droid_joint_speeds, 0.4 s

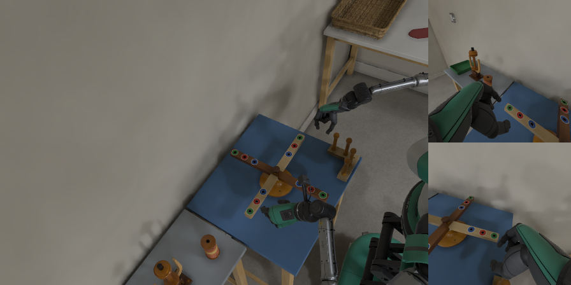R joints 91 89 -79 127 75 -59 68, 473 -274 183, 3 40 -92, 95 -29 -9, 18, tips 15 23 124, 15 68 125, 6 43 74, -10 40 66, -21 39 59. L joints 88 60 -75 130 41 -82 128, 534 146 233, 45 -46 -77, -71 -71 0, 28, tips 16 -17 125, 16 -77 126, 7 -43 74, -10 -40 66, -21 -39 59. Torso joints 230. Base. Camera 314 674 1401, 36 -48 -80, -89 -43 -15

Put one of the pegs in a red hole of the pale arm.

[0.11, 0.52, -0.43, -0.34, 1.36, 0.49, -1.88, 0.81, 0.000, 0.000, -0.001, 0.000, 0.000, -0.001, 0.000, -0.001, 0.002, 0.000, 0.000, 0.000, 0.000, 0.000, 0.000, 0.00, -0.01, 0.00, 0.00, 0.00, 0.00, 0.00, 0.71, 0.000, 0.000, 0.000, 0.000, 0.000, 0.000, 0.000, 0.000, 0.000, 0.000, 0.000, 0.000, 0.000, 0.000, 0.000, 0.001, 0.000, 0.000, 0.000]
